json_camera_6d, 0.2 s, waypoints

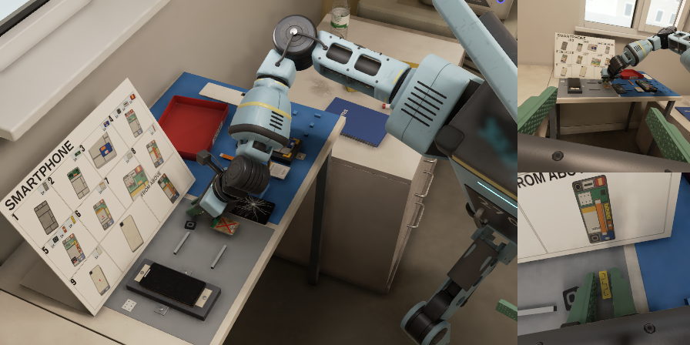R -149 81 1426, -61 36 71, 37 -66 66, 18. L 347 241 929, -77 -40 50, 64 -47 60, 110. Base. Camera 1081, -1 -71 -71
{"right": {"position": [-0.149, 0.081, 1.426], "rotation": [-0.703, -0.660, -0.266, 0.370, -0.658, 0.656], "gripper": 0.018}, "left": {"position": [0.347, 0.241, 0.929], "rotation": [0.001, -0.783, -0.621, 0.644, -0.475, 0.600], "gripper": 0.110}, "base": [0.000, 0.000, 0.000]}

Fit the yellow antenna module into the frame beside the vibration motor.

{"right": {"position": [-0.149, 0.080, 1.425], "rotation": [-0.700, -0.665, -0.261, 0.376, -0.653, 0.657], "gripper": 0.018}, "left": {"position": [0.346, 0.241, 0.929], "rotation": [0.000, -0.783, -0.622, 0.644, -0.475, 0.599], "gripper": 0.110}, "base": [0.000, 0.000, 0.001]}
